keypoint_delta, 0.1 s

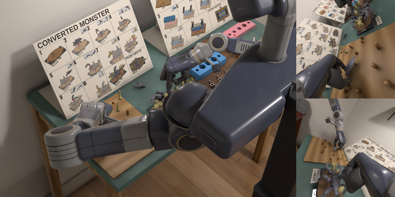R 90 1242 1213, -31 94 -13, -92 -33 -19, 0, tips 21 44 80, 17 47 124, 6 44 75, -10 40 66, -22 39 60. L -144 1313 1087, -18 98 6, -28 1 -96, 10, tips 15 -29 125, 15 -65 125, 7 -43 74, -10 -40 66, -21 -39 59. Base. Camera 1345, 1 73 68, 100 -1 0

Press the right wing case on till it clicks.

R500500500t500500500i500501500m500499500r500500501l500500501 L500500500t500500500i500500500m500500500r500500500l500500500
